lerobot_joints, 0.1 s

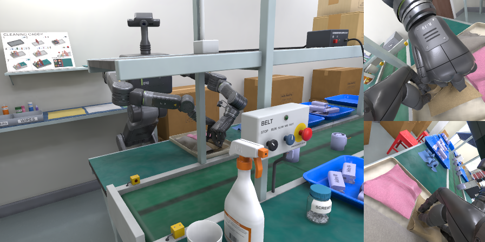R joints 79 12 -93 72 90 -43 -37, 527 85 28, 16 -1 -99, 3 100 0, 0, tips 14 34 126, 23 48 125, 9 50 127, -10 43 56, -22 42 51. L joints 77 15 -79 39 110 -67 -73, 612 79 29, -2 0 -100, -5 100 0, 0, tips 16 -31 124, 23 -45 124, 7 -45 124, -10 -43 56, -22 -42 51. Torso joints 245. Base. Camera 1482 -620 461, -83 49 -27, 51 86 -5
{"right_j1.pos": 79.1, "right_j2.pos": 11.8, "right_j3.pos": -92.9, "right_j4.pos": 71.7, "right_j5.pos": 90.4, "right_j6.pos": -43.3, "right_j7.pos": -36.7, "right_grip.pos": 0, "right_thumb_x.pos": 13.6, "right_thumb_y.pos": 34.4, "right_thumb_z.pos": 125.7, "right_index_x.pos": 22.7, "right_index_y.pos": 47.5, "right_index_z.pos": 124.7, "right_middle_x.pos": 8.7, "right_middle_y.pos": 50.3, "right_middle_z.pos": 126.8, "right_ring_x.pos": -10.4, "right_ring_y.pos": 43.3, "right_ring_z.pos": 55.7, "right_little_x.pos": -21.9, "right_little_y.pos": 41.6, "right_little_z.pos": 50.6, "left_j1.pos": 77.2, "left_j2.pos": 14.6, "left_j3.pos": -78.9, "left_j4.pos": 38.7, "left_j5.pos": 110.4, "left_j6.pos": -67.3, "left_j7.pos": -73.2, "left_grip.pos": 0, "left_thumb_x.pos": 15.7, "left_thumb_y.pos": -30.6, "left_thumb_z.pos": 123.8, "left_index_x.pos": 23.4, "left_index_y.pos": -45.0, "left_index_z.pos": 123.9, "left_middle_x.pos": 7.1, "left_middle_y.pos": -44.7, "left_middle_z.pos": 124.3, "left_ring_x.pos": -10.0, "left_ring_y.pos": -43.0, "left_ring_z.pos": 55.9, "left_little_x.pos": -21.8, "left_little_y.pos": -41.6, "left_little_z.pos": 51.0, "t1.pos": 245.4, "forward.pos": 0.0, "left.pos": 0.0, "turn_left.pos": 0.0}

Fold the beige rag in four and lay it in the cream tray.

{"right_j1.pos": 78.5, "right_j2.pos": 11.2, "right_j3.pos": -92.2, "right_j4.pos": 69.9, "right_j5.pos": 92.0, "right_j6.pos": -44.3, "right_j7.pos": -38.3, "right_grip.pos": 0, "right_thumb_x.pos": 16.8, "right_thumb_y.pos": 58.2, "right_thumb_z.pos": 117.5, "right_index_x.pos": 21.0, "right_index_y.pos": 40.8, "right_index_z.pos": 122.2, "right_middle_x.pos": 5.4, "right_middle_y.pos": 38.5, "right_middle_z.pos": 120.6, "right_ring_x.pos": -10.6, "right_ring_y.pos": 43.6, "right_ring_z.pos": 55.4, "right_little_x.pos": -21.3, "right_little_y.pos": 41.2, "right_little_z.pos": 51.3, "left_j1.pos": 77.0, "left_j2.pos": 13.9, "left_j3.pos": -78.8, "left_j4.pos": 37.3, "left_j5.pos": 110.5, "left_j6.pos": -67.6, "left_j7.pos": -74.0, "left_grip.pos": 0, "left_thumb_x.pos": 16.6, "left_thumb_y.pos": -47.3, "left_thumb_z.pos": 118.6, "left_index_x.pos": 20.9, "left_index_y.pos": -38.9, "left_index_z.pos": 121.6, "left_middle_x.pos": 5.3, "left_middle_y.pos": -38.4, "left_middle_z.pos": 120.6, "left_ring_x.pos": -10.1, "left_ring_y.pos": -43.2, "left_ring_z.pos": 55.7, "left_little_x.pos": -21.4, "left_little_y.pos": -41.5, "left_little_z.pos": 51.0, "t1.pos": 245.3, "forward.pos": 0.0, "left.pos": 0.0, "turn_left.pos": 0.0}
